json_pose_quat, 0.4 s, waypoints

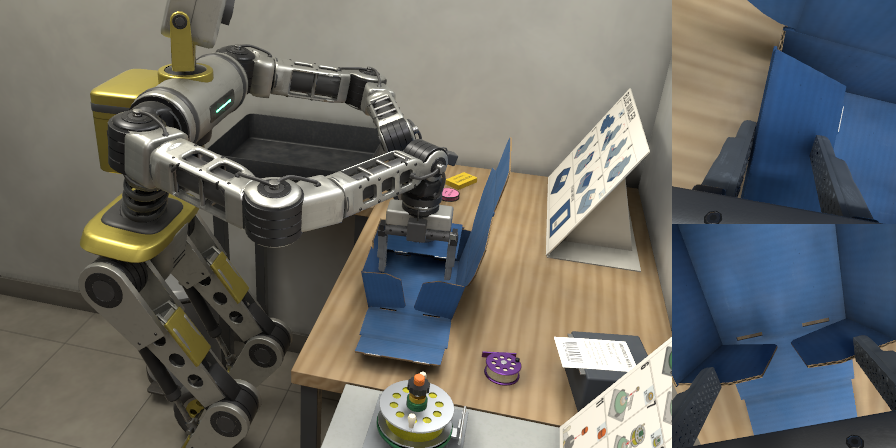R 516 -117 100, 1 0 -100, 100 3 1, 107. L 520 70 80, 39 -1 -92, 2 -100 2, 45. Base. Camera 625 -1218 775, -20 86 -47, 97 24 3
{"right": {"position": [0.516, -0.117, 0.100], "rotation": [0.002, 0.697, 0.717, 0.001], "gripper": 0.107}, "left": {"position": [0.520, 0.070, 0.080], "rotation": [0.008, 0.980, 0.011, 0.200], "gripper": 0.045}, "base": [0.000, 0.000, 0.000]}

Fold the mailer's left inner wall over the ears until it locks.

{"right": {"position": [0.518, -0.117, 0.089], "rotation": [0.000, 0.697, 0.717, -0.001], "gripper": 0.094}, "left": {"position": [0.518, 0.076, 0.082], "rotation": [0.062, 0.982, 0.029, 0.175], "gripper": 0.055}}
